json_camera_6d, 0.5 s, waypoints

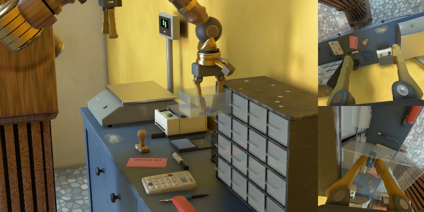R 139 -1 1470, 3 96 26, -95 11 -29, 20. L -167 -247 1786, 3 96 27, -31 -25 92, 100. Camera 639, -3 -96 -27
{"right": {"position": [0.139, -0.001, 1.470], "rotation": [0.313, 0.241, -0.919, -0.949, 0.111, -0.294], "gripper": 0.020}, "left": {"position": [-0.167, -0.247, 1.786], "rotation": [-0.951, 0.110, -0.290, -0.309, -0.248, 0.918], "gripper": 0.100}}

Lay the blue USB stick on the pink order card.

{"right": {"position": [0.139, -0.022, 1.464], "rotation": [0.313, 0.241, -0.918, -0.949, 0.109, -0.295], "gripper": 0.014}, "left": {"position": [-0.166, -0.247, 1.786], "rotation": [-0.951, 0.111, -0.290, -0.309, -0.248, 0.918], "gripper": 0.100}}
